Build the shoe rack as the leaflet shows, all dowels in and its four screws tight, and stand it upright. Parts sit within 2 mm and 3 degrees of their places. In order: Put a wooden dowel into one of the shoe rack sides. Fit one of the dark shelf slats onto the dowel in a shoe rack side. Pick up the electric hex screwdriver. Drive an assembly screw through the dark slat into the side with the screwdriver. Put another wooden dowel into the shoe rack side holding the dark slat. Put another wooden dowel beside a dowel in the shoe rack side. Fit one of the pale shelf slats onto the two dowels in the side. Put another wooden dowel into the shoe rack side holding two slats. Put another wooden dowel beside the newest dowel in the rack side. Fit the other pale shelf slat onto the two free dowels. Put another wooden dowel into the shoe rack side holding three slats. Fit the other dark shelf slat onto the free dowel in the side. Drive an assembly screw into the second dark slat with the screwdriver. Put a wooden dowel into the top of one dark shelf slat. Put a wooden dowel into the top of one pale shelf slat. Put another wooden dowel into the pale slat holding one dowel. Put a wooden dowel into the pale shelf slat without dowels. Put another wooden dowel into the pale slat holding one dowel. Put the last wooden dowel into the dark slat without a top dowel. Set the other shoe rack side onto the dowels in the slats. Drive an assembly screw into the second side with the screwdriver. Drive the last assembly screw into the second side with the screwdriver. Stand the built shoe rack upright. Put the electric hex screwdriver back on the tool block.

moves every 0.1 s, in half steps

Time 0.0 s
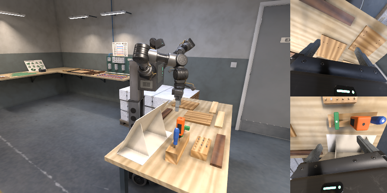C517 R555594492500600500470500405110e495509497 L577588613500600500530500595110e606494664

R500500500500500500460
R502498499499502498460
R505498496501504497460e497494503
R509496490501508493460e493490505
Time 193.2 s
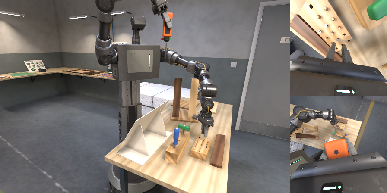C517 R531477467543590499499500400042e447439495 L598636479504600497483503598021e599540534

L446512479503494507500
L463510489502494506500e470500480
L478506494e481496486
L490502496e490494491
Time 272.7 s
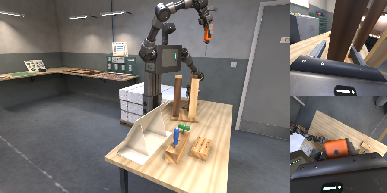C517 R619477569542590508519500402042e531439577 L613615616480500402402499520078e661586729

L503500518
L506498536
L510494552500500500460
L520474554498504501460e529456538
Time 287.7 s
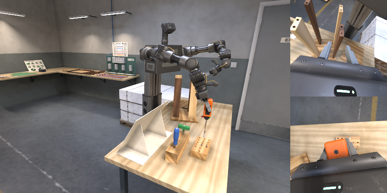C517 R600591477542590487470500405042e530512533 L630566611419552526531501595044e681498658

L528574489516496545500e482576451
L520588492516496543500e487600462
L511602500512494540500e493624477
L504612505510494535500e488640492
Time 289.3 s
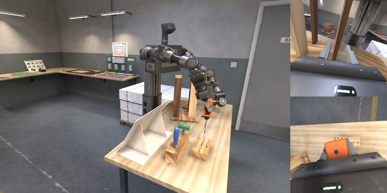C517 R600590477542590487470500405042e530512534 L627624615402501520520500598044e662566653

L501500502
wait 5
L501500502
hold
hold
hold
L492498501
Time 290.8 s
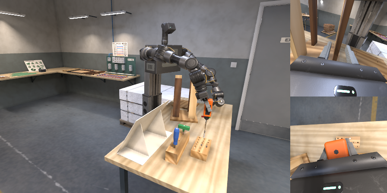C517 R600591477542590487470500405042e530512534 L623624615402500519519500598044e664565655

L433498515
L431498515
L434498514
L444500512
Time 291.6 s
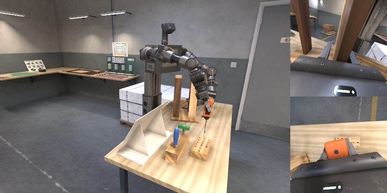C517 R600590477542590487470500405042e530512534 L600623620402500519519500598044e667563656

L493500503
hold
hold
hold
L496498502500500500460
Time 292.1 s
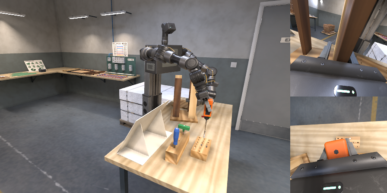C517 R600591477542590487470500405042e530512534 L600624620402500519519500598044e667562656

L496498502500500500460
L496498502500500500460
L496498502500500500469
hold
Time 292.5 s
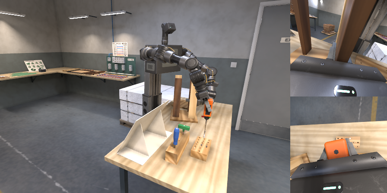C517 R600590477542590487470500405042e530512534 L600624620402500519519500598017e667562656

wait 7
L496496500
L493494499502500499500
L490486496505500496500
L486478493506500493500
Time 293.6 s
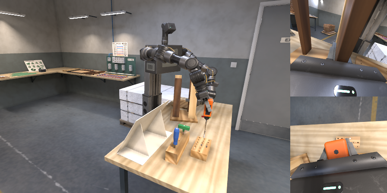C517 R600591477542590487470500405042e530512534 L599623620402500519519499598017e667562656

L484468487511502489500
L479460485512502487500
L472450479515500483500
L466444475518498480500
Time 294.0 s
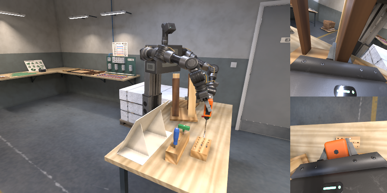C517 R600591477542590487470500405042e530512534 L596616617402507519518489598017e670555654

L462438470519498477500
L456436466521498476500
L450438462522496476500e501456476
L447442461523494478500e495464476
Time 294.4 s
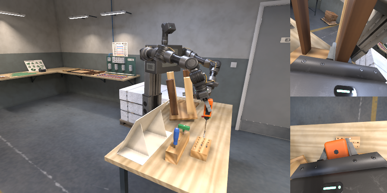C517 R600591477542590487470500405042e530512534 L587605610404520519513472595017e672544650

L443442456521492478500
L439440451521492478500
L438440448520490481500
L438438448519488483500
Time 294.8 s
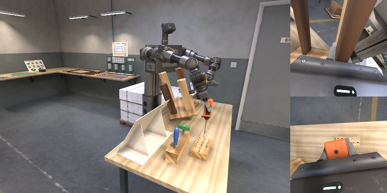C517 R600591476542590487470500405042e530512534 L576594601407532518501454589017e668537642

L444434452518488486500
L452434457516488487500
L464436465514488488500
L473444472516486487500
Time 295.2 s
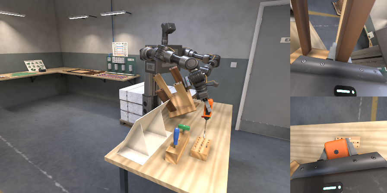C517 R600591476542590487470500405042e530512534 L566583591410541517487440579017e662530635

L480448478516486487500
L485448480517486489500
L492438486512480493500
L497432493506474498500
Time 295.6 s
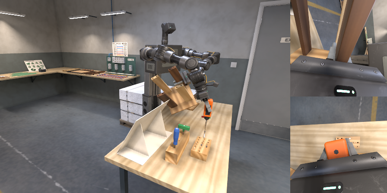C517 R600591476542590487470500405042e530512534 L563575587413548515474431568017e659523632

L508436499500466500500
L519446503497464503500
L529466503496464502500
L533484502496464500500
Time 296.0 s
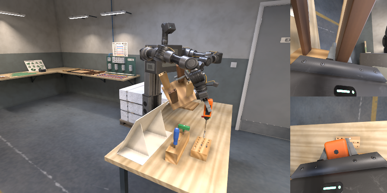C517 R600591476542590487470500405042e530512534 L564565586412547494458429557017e669524641

L539502501497464499500
L544516501497464499500
L549532504497466497500e536522552
L549538504498466496500
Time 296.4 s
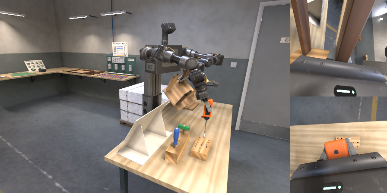C517 R600591476542590487470500405042e530512534 L574569586418548468443430543017e677529651

L535528505510472498500
L518510506520480501500
L502498506525484503500
L498494501523484504500
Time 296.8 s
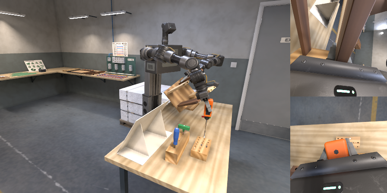C517 R600591476542590487470500405042e530511534 L579574586424552462438425523017e679530654

L497494503524484505500
L502492506524486505500
L503494507524486505500
L502492506525484507500
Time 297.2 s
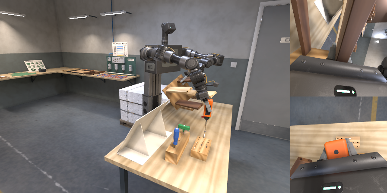C517 R600591476542590487470500405042e530512534 L578574586425555463440420504017e678529652

L500492504525482507500
L499492503525482509500
L500494504525484509500
L500492504526484511500
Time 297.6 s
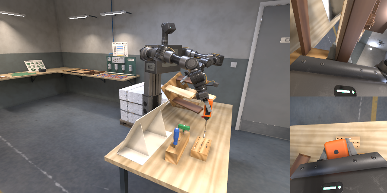C517 R600591476542590487470500405042e530512534 L578574586426557464446418482017e677530652

L500492506526484511500
L500492506527484513500
L500492504525484514500
L499492503526484515500
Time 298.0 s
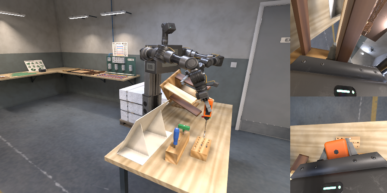C517 R600591476542590487470500405042e530512534 L578574586425557465456419462017e677531652

L500492504526484515500e501502502
L500492506527484517500e502504504
L500490504525484518500e503508507
L500490504525484520500e504512509
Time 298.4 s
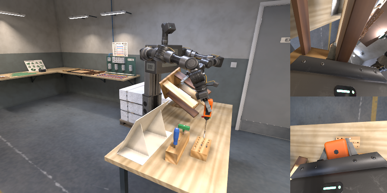C517 R600591476542590487470500405042e530512534 L578574586423554465472423443017e678533653

L500490504526484522500
L498490505526486522500
L498490505525486524500
L498490505525486524500
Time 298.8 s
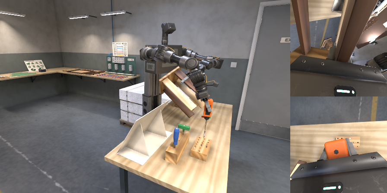C517 R600591476542590487470500405042e530512534 L578574586421549465487429431017e678538655

L500490504525486524500
L497488503526488526500
L499490503524488527500
L501494502525488529500
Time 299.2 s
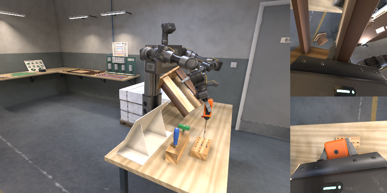C517 R600591476542590487470500405042e530512534 L578573586417543463503439421017e678543658

L508498499526488531500
L513502495524490531500
L516506491524490531500
L521512489524490531500
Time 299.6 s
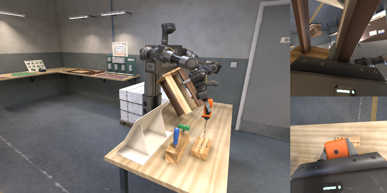C517 R600591476542590487470500405042e530512534 L580575584413532462521454414017e678550662

L532518483524490531500
L544526475523490534500
L557534470522490532500
L564538467521492530500e489528511
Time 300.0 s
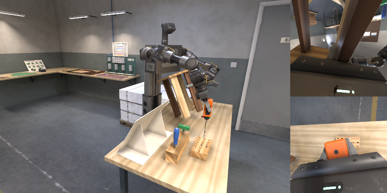C517 R600591476542590487470500405042e530512533 L589581579411520459534470411017e676558667

L567534468520494527500e489518500
L561532471518494523500e487516495
L552534474516496517500e485516491
L545536477515496515500e483516485
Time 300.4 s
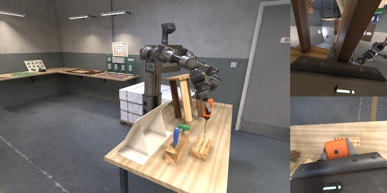C517 R600591477542590487470500405042e530512533 L602588572410509458540483410017e674562666

L537536480514498514500e482512482
L532536483514498514500e481510480
L523534486513498510500
L516530491511500506500
